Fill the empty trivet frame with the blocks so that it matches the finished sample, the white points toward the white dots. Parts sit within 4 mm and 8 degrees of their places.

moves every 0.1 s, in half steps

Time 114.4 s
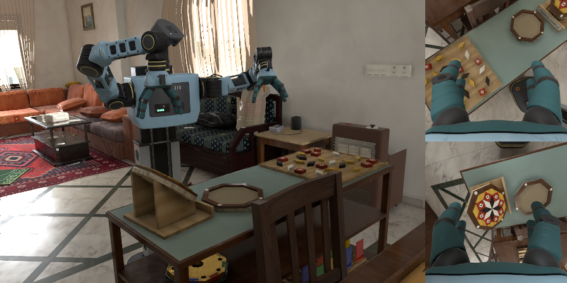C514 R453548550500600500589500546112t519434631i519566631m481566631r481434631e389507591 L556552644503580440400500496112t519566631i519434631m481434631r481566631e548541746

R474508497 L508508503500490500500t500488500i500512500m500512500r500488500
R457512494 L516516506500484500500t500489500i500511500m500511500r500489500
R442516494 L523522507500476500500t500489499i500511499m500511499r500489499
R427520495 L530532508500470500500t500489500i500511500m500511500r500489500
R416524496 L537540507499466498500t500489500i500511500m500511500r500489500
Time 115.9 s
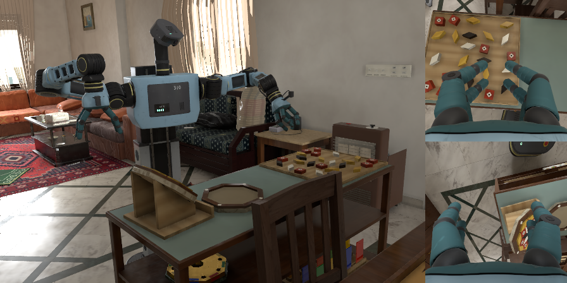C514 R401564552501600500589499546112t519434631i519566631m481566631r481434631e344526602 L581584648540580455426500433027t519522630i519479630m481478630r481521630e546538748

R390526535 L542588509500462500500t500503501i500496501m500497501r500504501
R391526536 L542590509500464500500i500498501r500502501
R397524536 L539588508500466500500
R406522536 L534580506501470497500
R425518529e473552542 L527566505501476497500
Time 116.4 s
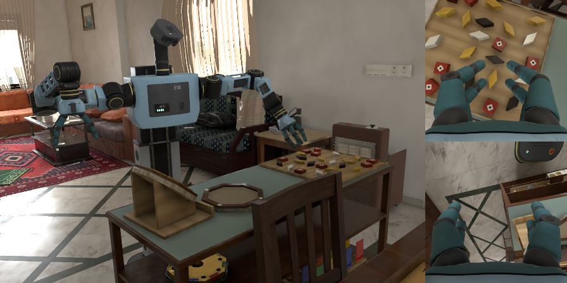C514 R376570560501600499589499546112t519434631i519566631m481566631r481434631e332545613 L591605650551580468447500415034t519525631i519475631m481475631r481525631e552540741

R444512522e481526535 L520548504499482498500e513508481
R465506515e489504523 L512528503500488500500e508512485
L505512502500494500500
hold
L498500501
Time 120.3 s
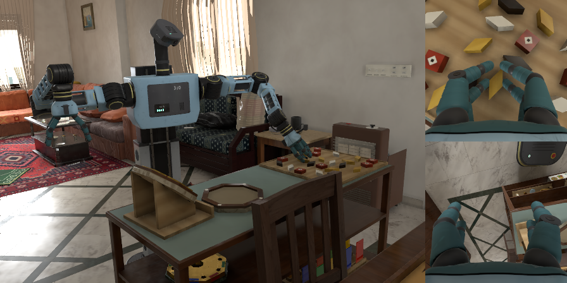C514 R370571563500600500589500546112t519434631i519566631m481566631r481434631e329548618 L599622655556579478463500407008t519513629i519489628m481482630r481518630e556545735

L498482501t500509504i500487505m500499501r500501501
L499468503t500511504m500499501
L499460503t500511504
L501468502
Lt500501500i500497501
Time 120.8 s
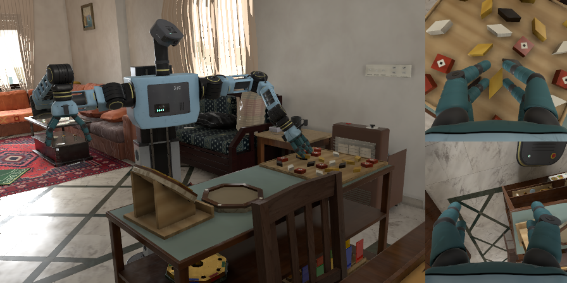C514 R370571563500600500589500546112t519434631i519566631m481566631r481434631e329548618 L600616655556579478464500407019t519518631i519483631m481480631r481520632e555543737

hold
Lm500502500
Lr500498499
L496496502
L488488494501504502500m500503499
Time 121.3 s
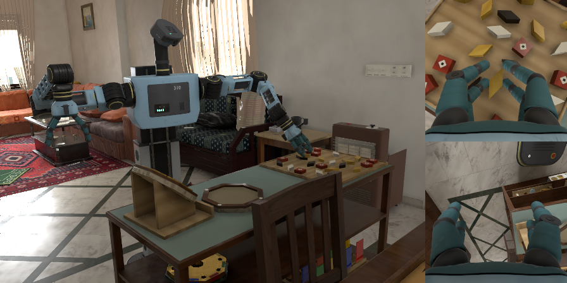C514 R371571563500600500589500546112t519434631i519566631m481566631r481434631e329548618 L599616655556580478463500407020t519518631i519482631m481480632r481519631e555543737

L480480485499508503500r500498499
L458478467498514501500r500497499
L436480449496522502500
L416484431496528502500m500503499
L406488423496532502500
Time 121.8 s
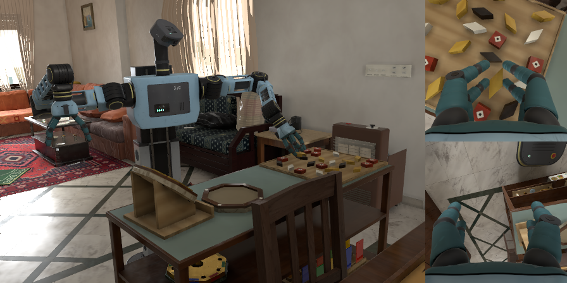C514 R370571563500600500589500546112t519434631i519566631m481566631r481434631e329548618 L587612644551580469450498413020t519518631i519482631m481481631r481519631e556544735

L401490418496534502500
L400492419495536504500r500496499
L400494419495536504500m500503499
L401494418495534504500
L401494417495534504500
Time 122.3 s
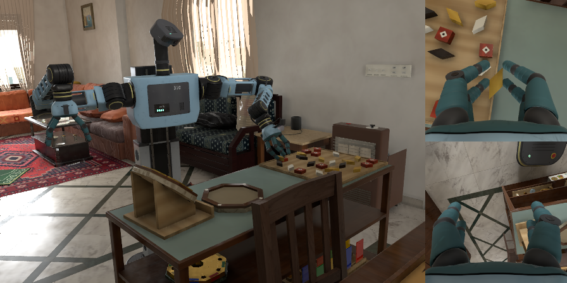C514 R370571563500600500589500546112t519434631i519566631m481566631r481434631e329548618 L567610628541580456431495427020t519518631i519482631m481481631r481519631e560548725

L402494416495534504500m500504499
L402494416495534504500r500495499e516522422
L402494416495534504500
L402492416495534504500
L401494417496534506500
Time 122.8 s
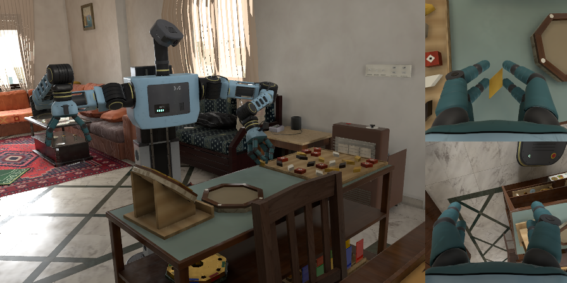C514 R370571563500600500589500546112t519434631i519566631m481566631r481434631e329549618 L543609606524580445414491449020t519518631i519482631m481481631r481519631e564554707

L403494418496534506500
L402494416496536506500
L402492416498536505500
L402492416498536505500m500505498
L404494415498536505500r500495499
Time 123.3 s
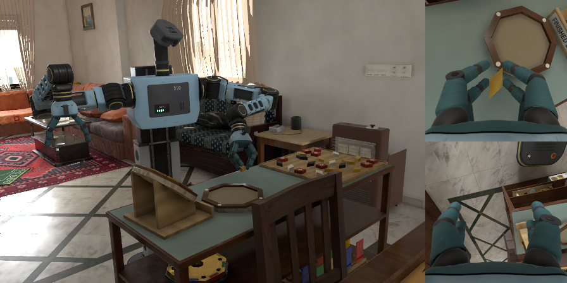C514 R370571563500600500589500546112t519434631i519566631m481566631r481434631e329549618 L521608587505580440404487474020t519518631i519482631m481481631r481519631e561559686

L404494415496536506500e468506409
L404496415496536506500
L407498416496536506500m500505499
L411504420498534505500
L419510428498532505500r500494499
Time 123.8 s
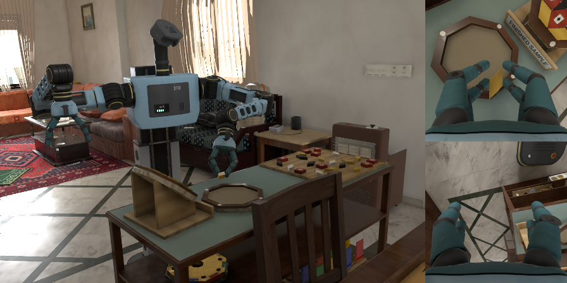C514 R370571563500600500589500546112t519434631i519566631m481566631r481434631e329549618 L502608570488579440401483498020t519518631i519482631m481481631r481519631e552560666

L441520446497524504500
L465528468496516502500
R502498504 L486524489r500494498
L497514499498502501500m500506499
hold
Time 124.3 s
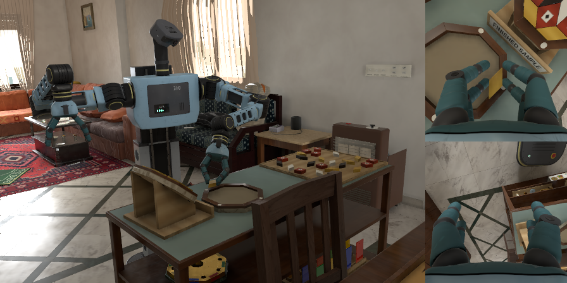C514 R370571563500600500589500546112t519434631i519566631m481566631r481434631e329549618 L493613563480579442402482510020t519518631i519482631m481481632r481518632e546563659

hold
Lm500507498r500495498
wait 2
L504498503
hold
Lm500507497
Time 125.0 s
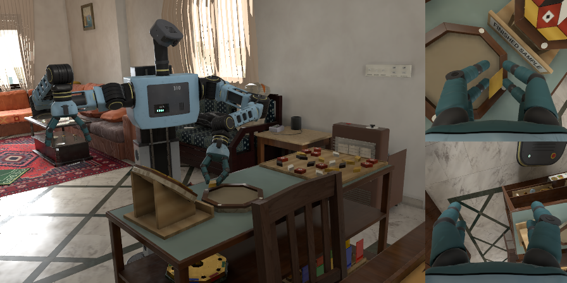C514 R370571563500600500589500546112t519434631i519566631m481566631r481434631e329549618 L493613562480579442402482509020t519518631i519482631m481481631r481519631e546563659

L502498504
Lr500494497
hold
hold
hold
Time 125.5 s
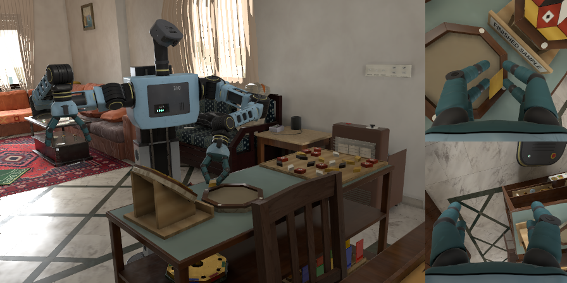C514 R370571563500600500589500546112t519434631i519566631m481566631r481434631e329549618 L494613563480579442402482509020t519518631i519482631m481482631r481519631e546563659

Lr500493498
L501500502
L502504504
L502512504m500506499r500493499
L502524504
L500530504
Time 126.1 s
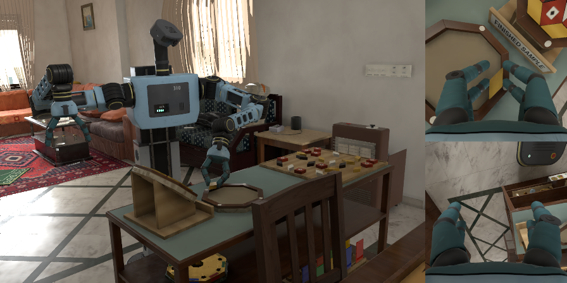C514 R370571563500600500589500546112t519434631i519566631m481566631r481434631e329549618 L494616563480579442402482509020t519518631i519482631m481482631r481519631e546564659

L500530504r500493498
L500522504
L500512504r500493498
hold
L500502504m500507498r500493498
hold
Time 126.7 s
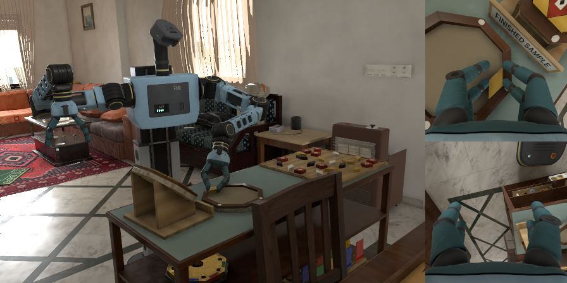C514 R370571563500600500589500546112t519434631i519566631m481566631r481434631e329549618 L494619563480578441402482509020t519518631i519482631m481481631r481518631e545566660

hold
Lt500507500i500493500m500499498r500501499
L500500504m500498498r500502499
Lm500498498r500503499
Lm500498499r500504500
Lm500497500r500504500
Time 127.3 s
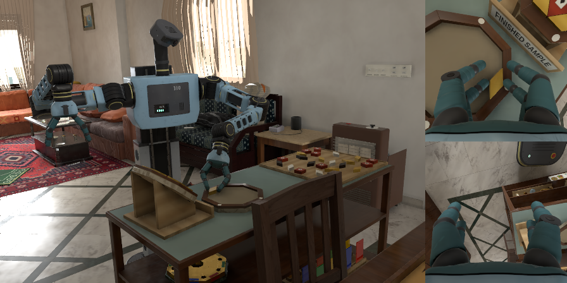C514 R370571563500600500589500546112t519434631i519566631m481566631r481434631e329549618 L493619563480579442402482509033t519525631i519475631m481479630r481521630e545566660

Lm500496501r500504501
hold
L499498503
L497498504m500498501
L493498503m500497501
L490498502m500498501
L488498503
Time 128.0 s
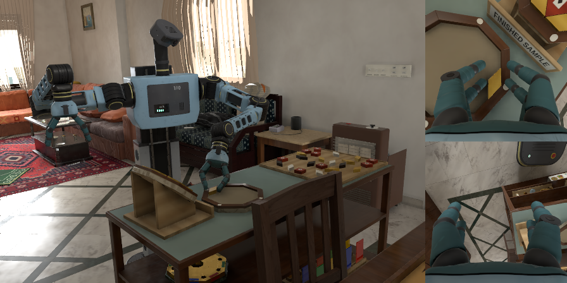C514 R370571563500600500589500546112t519434631i519566631m481566631r481434631e329549618 L493619563480579442402482509034t519525631i519475631m481475631r481524631e545566659

L490498502
Lm500500501
L499498503
L502496504
L504486503m500502500
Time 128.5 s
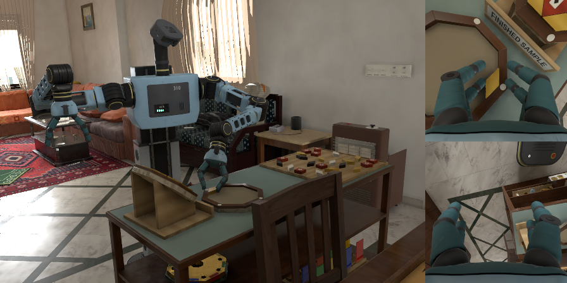C514 R370571563500600500589500546112t519434631i519566631m481566631r481434631e329549618 L491619563480579442402482509034t519525631i519475631m481473632r481524631e545566659

L504470503
L514458515500496500500
L535454536499490498500m500501499
L560462560499482498500
L580474579500478496500
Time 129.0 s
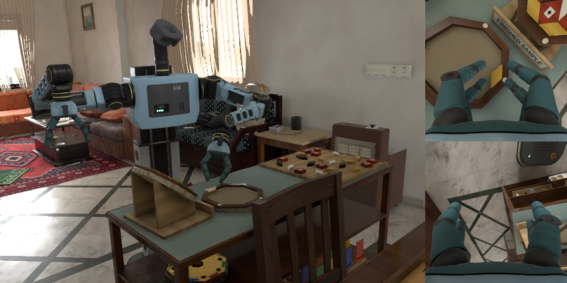C514 R370571563500600500589500546112t519434631i519566631m481566631r481434631e329549618 L495612567482579441402482506034t519525631i519475631m481475631r481524631e550563664

L590486590500474496500
L592492596500474496500
L593496598503472496500e544480601
L593498598503472496500e535478601
L595500597503474496500e528474606
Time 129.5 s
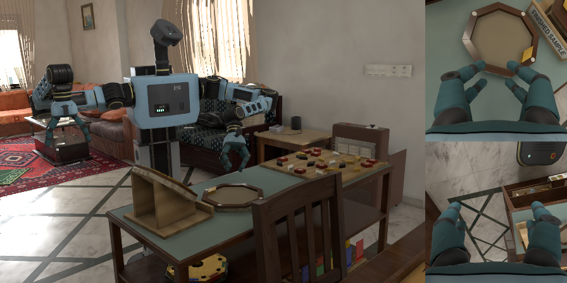C514 R370571563500600500589500546112t519434631i519566631m481566631r481434631e329548618 L517609588498579438402485485034t519525631i519475631m481475631r481524631e561559686

L595502597502474495500
L595500597502474495500
L593500598504474494500
L593500598505474496500
L594500599503474496500
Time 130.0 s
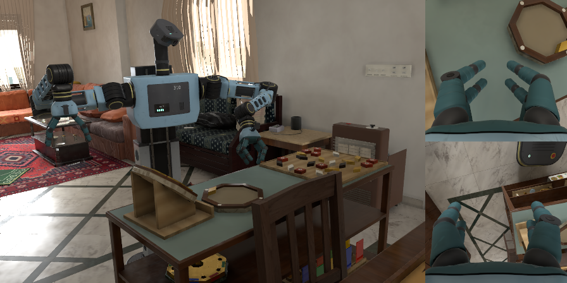C514 R370571563500600500589500546112t519434631i519566631m481566631r481434631e329548618 L537609609512579440406489466034t519525631i519475631m481475631r481524631e563553710

L592502600503474496500
L592502600503474496500
L592502600505474496500
L591500598505474496500
L591500598505474496500e454464584
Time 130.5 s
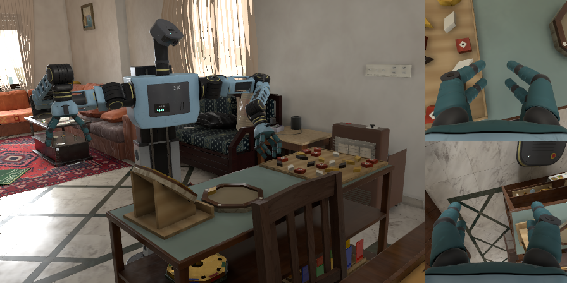C514 R370571563500600500589500546112t519434631i519566631m481566631r481434631e329548618 L558609630525580445414492449034t519525631i519475631m481475631r481524631e557544733

L589500599503476496500
L589500599503476496500
L588500600503476496500
L588502600505474496500
L588502600505474496500
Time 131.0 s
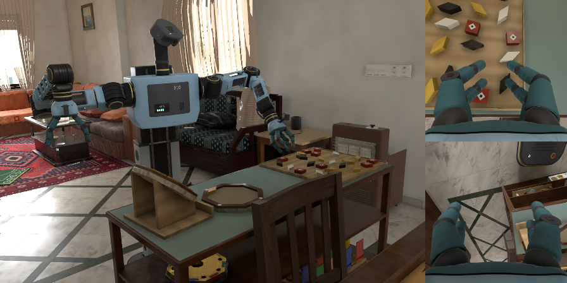C514 R370571563500600500589500546112t519434631i519566631m481566631r481434631e329548618 L578609652537580452425495434034t519525631i519475631m481475631r481524631e546537748

L588502600505474496500e461480534
L586504601503474496500
L582510598503474496500
L578516594503476496500
L564524578503480496500
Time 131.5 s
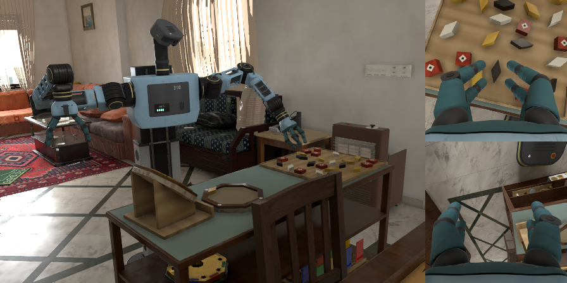C514 R370571563500600500589500546112t519434631i519566631m481566631r481434631e329548618 L595611671546580461438498422034t519525631i519475631m481475631r481524631e539532754

L541532554504486498500
L521530530
L508520512
hold
hold
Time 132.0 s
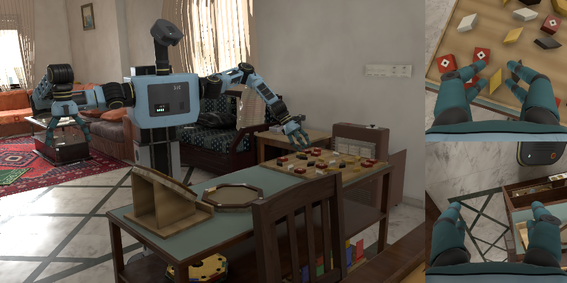C514 R371571563500600500589500546112t519434631i519566631m481566631r481434631e329548618 L602617680549580466444500417034t519525631i519475631m481475631r481524631e539533754

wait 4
L497498499
hold
hold
hold
L503502501499500498500
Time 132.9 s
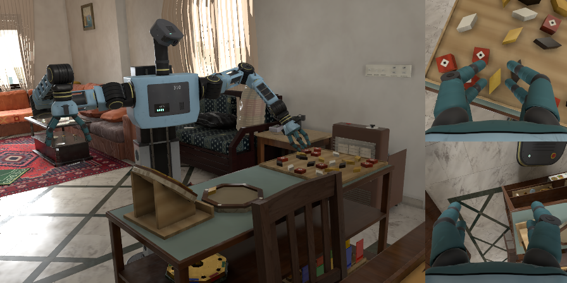C514 R370571563500600500589500546112t519434631i519566631m481566631r481434631e329548618 L602616680550580466444500417034t519525631i519475631m481475631r481524631e539533754

L505508502
L505518502
L503524501
L501526502
L498524501500502500500
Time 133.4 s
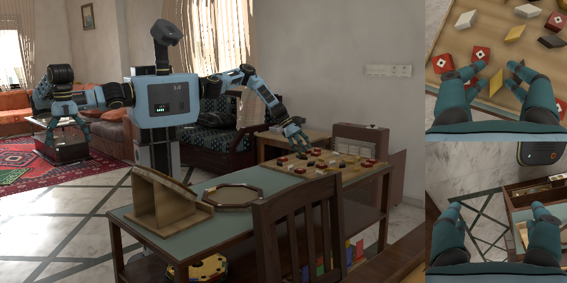C514 R371571563500600500589500546112t519434631i519566631m481566631r481434631e329548618 L603620680550580466444500417034t519525631i519475631m481475631r481524631e541535753

L498516501
hold
hold
hold
Lt500496500i500505500m500505500r500495500
hold
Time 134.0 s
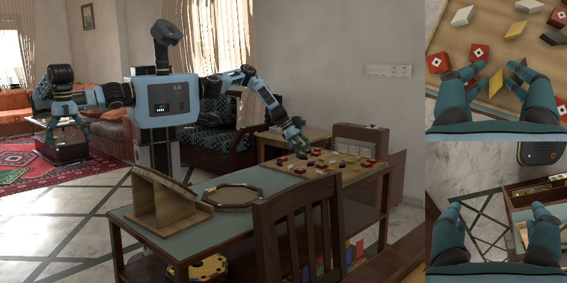C514 R371571563500600500589500546112t519434631i519566631m481566631r481434631e329548618 L603622680550580466443500418034t519525631i519475631m481476631r481524631e542535752

Lt500496500i500505500
Lt500496500i500504500m500503500r500497500
Lt500493498i500512496m500511496r500489496
L499498503t500483494i500527488m500527488r500473488
L499492503t500476488i500536477m500538477r500462477
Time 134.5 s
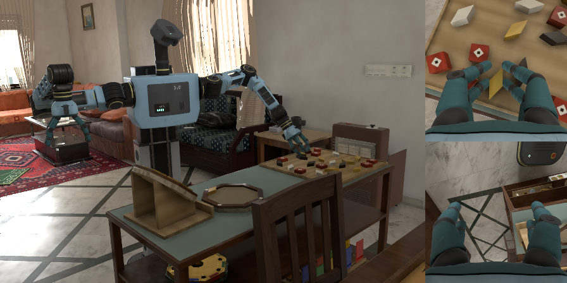C514 R371571563500600500589500546112t519434631i519566631m481566631r481434631e329548618 L603622680550580466443500418008t519514629i519490628m481482630r481518630e542535752

L499482503t500485492i500524486m500533482r500467482
L501468502t500510505i500484507m500499501r500501501
L501460502t500511505i500482507e486488509
L500468500m500499501r500501501e488494508
L498482501498500501500
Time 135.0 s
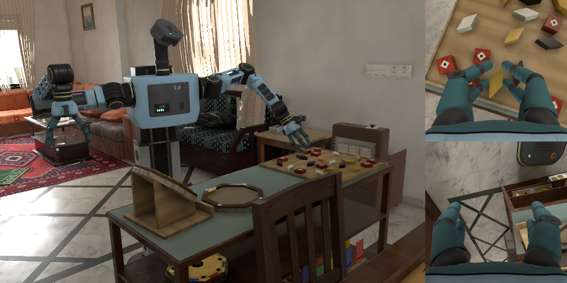C514 R370571563500600500589500546112t519434631i519566631m481566631r481434631e329548618 L603616680550580466443500418017t519518631i519484630m481480631r481519631e540533754

Li500497501
Lm500502500
L500500500t500499500
L499498498r500498500
L493490490
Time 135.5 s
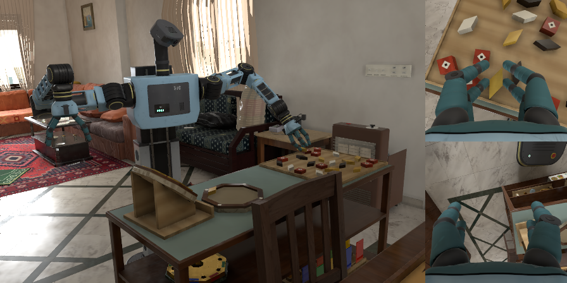C514 R371571563500600500589500546112t519434631i519566631m481566631r481434631e329548618 L603616680550580466443499417021t519518631i519481631m481481632r481520632e539533754

L485482478502502499500m500502499
L471478452502504499500m500503499r500497499
L457480428504506498500
L445482404504508498500
L439488394503508496500r500497499
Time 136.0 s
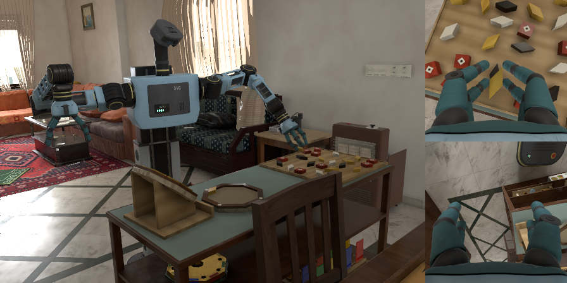C514 R370571563500600500589500546112t519434631i519566631m481566631r481434631e329548618 L595612666549580466440502420021t519518631i519481631m481481631r481519632e543535751

L435490387503508496500m500503499
L433494388503508496500
L431494387503508496500r500497499
L431494389505508496500r500496499
L429494388503508496500m500504499
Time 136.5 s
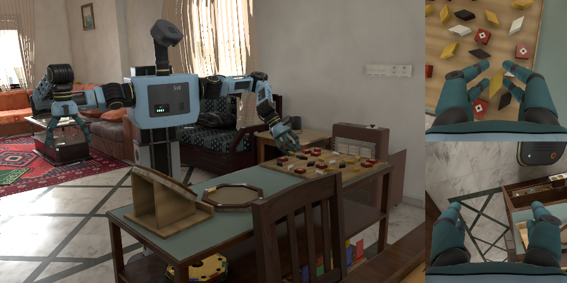C514 R371571563500600500589500546112t519434631i519566631m481566631r481434631e329548618 L582611643549580465436506423020t519518631i519481631m481481631r481519631e556544736

L431494387503508496500r500496498
L430496390503508496500
L430496390503508496500e527538376
L430496390503508496500e517530368
L430494390503508496500r500496499e506528369
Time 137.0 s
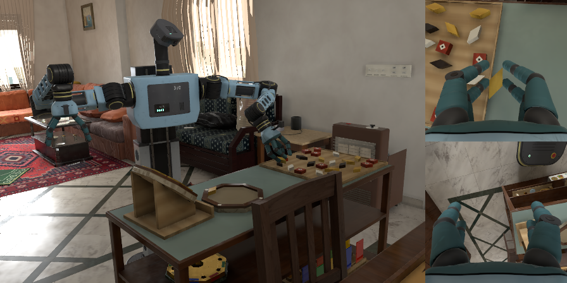C514 R370571563500600500589500546112t519434631i519566631m481566631r481434631e329548618 L565610616549580465432510427020t519518631i519481631m481481631r481519631e563553710

L430494390503506496500e494528366
L428496390503506496500m500505498
L428496390503506496500
L428496390503506496500
L430496390503506496500r500495499
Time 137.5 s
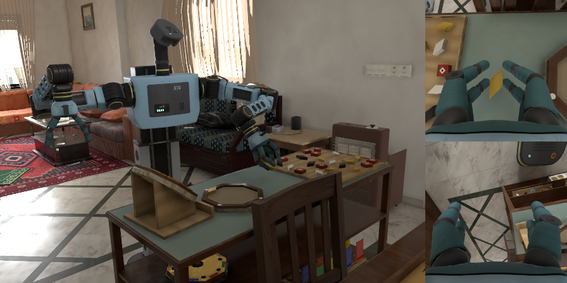C514 R370571563500600500589500546112t519434631i519566631m481566631r481434631e329548618 L551609594550579465430514430020t519518631i519481631m481482631r481519631e559558680

L430498390503508496500
L431500391501508497500
L431502391500508496500
L433508397500508496500
L440516407501508497500m500505499r500494499
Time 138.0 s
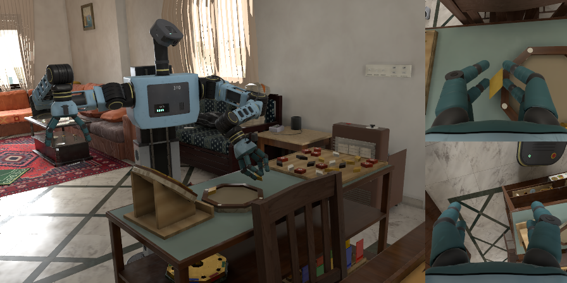C514 R370571563500600500589500546112t519434631i519566631m481566631r481434631e329548618 L536610569551579465427518434021t519518631i519481631m481482631r481519631e544560656

L457526434499508498500
L475532461497508499500
L491526486
L501514497
hold
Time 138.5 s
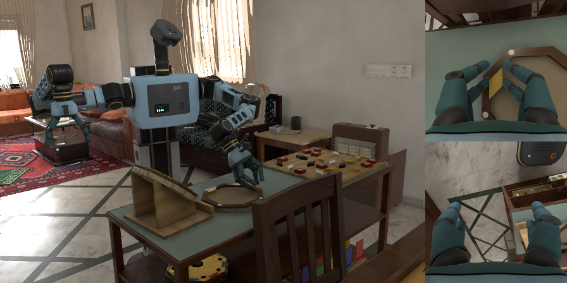C514 R370571563500600500589500546112t519434631i519566631m481566631r481434631e329548618 L530615559550578463424518437020t519518631i519481631m481481631r481518631e535562649

hold
L501500502500500500500
Lm500506499
Lr500494498
hold
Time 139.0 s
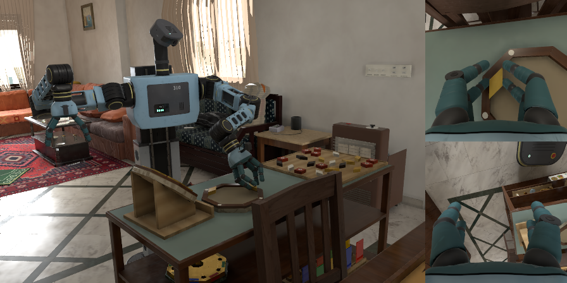C514 R370571563500600500589500546112t519434631i519566631m481566631r481434631e329548618 L530615559550578463424519437020t519518631i519481631m481481632r481518631e535562649

L500500504m500506498
L501504506
L501512506500502500500m500507498
L502516504
L502518504m500507498
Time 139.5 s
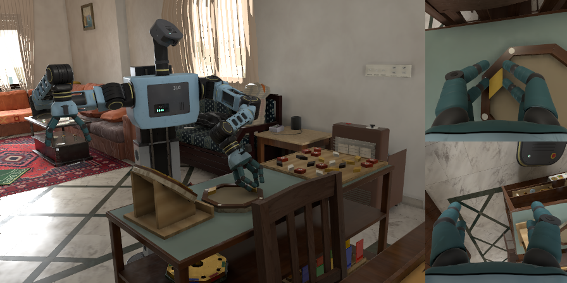C514 R370571563500600500589500546112t519434631i519566631m481566631r481434631e329548618 L530617560550578463424519438020t519518631i519481631m481481631r481518631e535563649

L503514501
L503510501
hold
L502502504m500507497
hold
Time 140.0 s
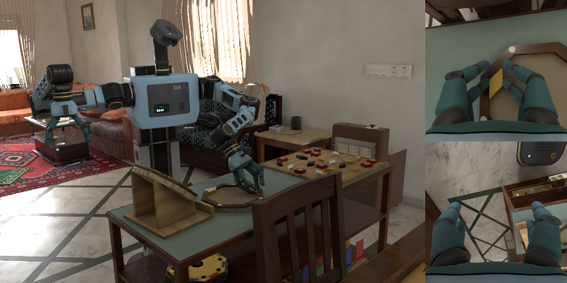C514 R370571563500600500589500546112t519434631i519566631m481566631r481434631e329548618 L530619559550578463424519438020t519518631i519481631m481482631r481519631e535564649

hold
hold
Lr500494497
L501500502t500507500i500494500m500499499r500501498
Lm500498499r500502498
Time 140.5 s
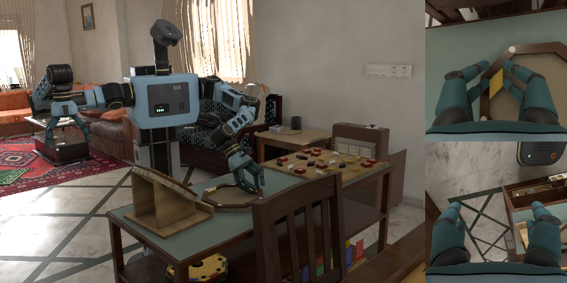C514 R370571563500600500589500546112t519434631i519566631m481566631r481434631e329548618 L530619559550578463424519438022t519519631i519481631m481481630r481519631e535564649

Lm500497499r500503499
L501498502498500501500i500497500m500496500r500503499
Lm500496500r500504501
Lm500496501
L502498504
Lr500502501
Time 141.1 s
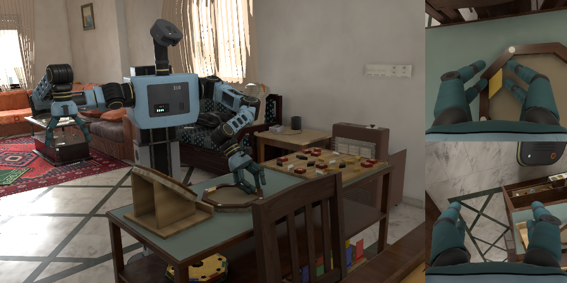C514 R370571563500600500589500546112t519434631i519566631m481566631r481434631e329548618 L530619559549578462424518438034t519525631i519475631m481476630r481523630e535564649

L504498505r500502501
L508498507
L511498510r500502501
L511498510
L509498509
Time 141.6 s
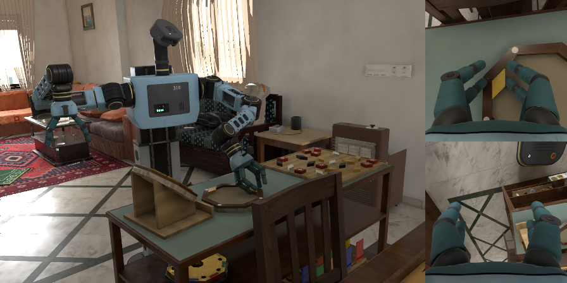C514 R370571563500600500589500546112t519434631i519566631m481566631r481434631e329548618 L532619560549578462424518438034t519525631i519475631m481475631r481526631e536564650

hold
L502498504
L499496503
L498486501r500499500
L498468501
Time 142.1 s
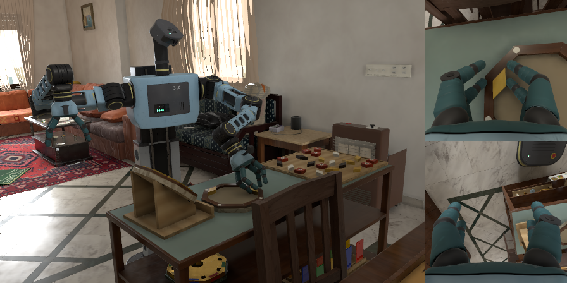C514 R370571563500600500589500546112t519434631i519566631m481566631r481434631e329548618 L532618561549578462424518438034t519525631i519475631m481475631r481526632e537563651

L516456510500496500500
L545452529499488503500
L576460548497482504500
L599474564495480504500
L612488573495480504500
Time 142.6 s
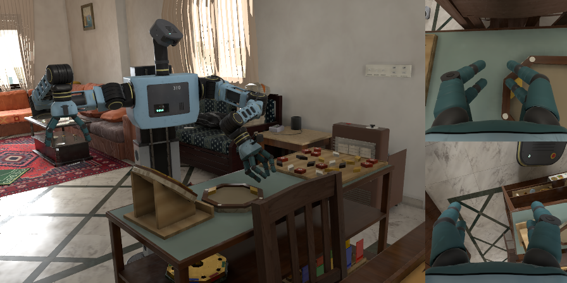C514 R370571563500600500589500546112t519434631i519566631m481566631r481434631e329548618 L543610567551579465429516432034t519525631i519475631m481475631r481526632e545560657

L616494576494482505500
L615496578494482505500
L615498578495484504500
L615498578495484504500
L615498578495486504500
